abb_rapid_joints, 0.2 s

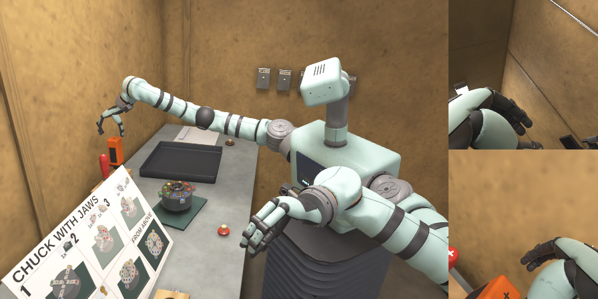R joints 84 68 -29 53 81 -102 59, 666 -531 249, 1 -1 -100, 84 -55 2, 68, tips 13 -1 104, 17 79 105, 3 79 105. L joints 70 86 -26 125 49 -89 105, 592 319 385, 81 12 -58, -54 -25 -81, 20, tips 13 -23 105, 17 -56 105, 3 -55 105. Torso joints 160. Base. Camera 790 579 678, -44 -80 -41, -89 46 6
T_ROB_R: MoveAbsJ [84.4,68.2,-28.6,52.5,80.5,-102.1,58.6], vmax, fine, tool0;
T_ROB_R: g_MoveTo 67.7;
T_ROB_R: Set_thumb [12.5,-0.9,104.4];
T_ROB_R: Set_index [17.3,79.5,105.4];
T_ROB_R: Set_middle [3.2,79.3,105.4];
T_ROB_L: MoveAbsJ [69.9,86.3,-26.2,124.7,49.1,-89.0,105.2], vmax, fine, tool0;
T_ROB_L: g_MoveTo 19.7;
T_ROB_L: Set_thumb [12.9,-23.2,105.0];
T_ROB_L: Set_index [17.2,-55.5,104.9];
T_ROB_L: Set_middle [3.0,-55.4,105.0];
Set_torso [160.2];
Set_base [0.0,0.0,0.0];

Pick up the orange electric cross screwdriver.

T_ROB_R: MoveAbsJ [82.7,68.8,-28.4,54.4,80.7,-101.9,60.6], vmax, fine, tool0;
T_ROB_R: g_MoveTo 68.1;
T_ROB_R: Set_thumb [12.7,-1.6,104.7];
T_ROB_R: Set_index [17.3,80.4,105.9];
T_ROB_R: Set_middle [3.2,79.1,105.3];
T_ROB_L: MoveAbsJ [69.9,86.2,-26.2,124.7,49.1,-89.0,105.2], vmax, fine, tool0;
T_ROB_L: g_MoveTo 19.9;
T_ROB_L: Set_thumb [12.9,-23.3,105.0];
